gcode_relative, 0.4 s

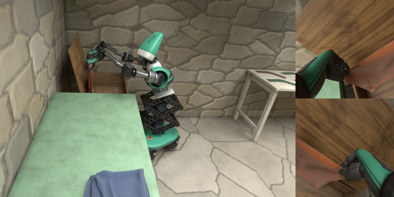R 709 -270 954, 13 1 -99, 99 2 13, 1, tips 17 33 124, 21 49 125, 6 49 126, -12 47 121, -28 49 109. L 709 -28 959, 15 0 -99, -99 0 -15, 0, tips 16 -35 125, 22 -50 126, 3 -47 125, -12 -47 122, -28 -49 110. Base. Camera 613 1967 1750, -21 -86 -47, -98 18 11

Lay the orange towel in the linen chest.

T1 G91 G1 X-21.8 Y-0.1 Z-40.9 A0.0 B2.6 C0.0 S0.0
T2 G91 G1 X-21.7 Y0.5 Z-40.5 A0.1 B2.6 C0.1 S0.3
